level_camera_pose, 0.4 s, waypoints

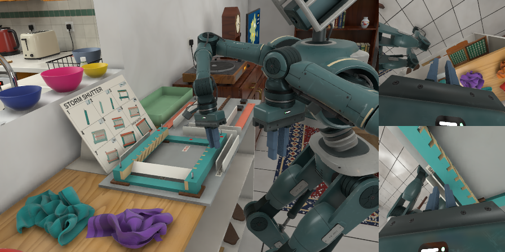R 63 519 1050, 15 97 -18, -67 23 71, 15. L 184 362 677, 0 100 0, -88 0 -48, 18. Base. Camera 616, -2 39 92, 100 5 0
R516630512515597482433523571015 L546590419500600500412500452018 B500500500

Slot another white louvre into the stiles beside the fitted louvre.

R529632518500600500406500535015
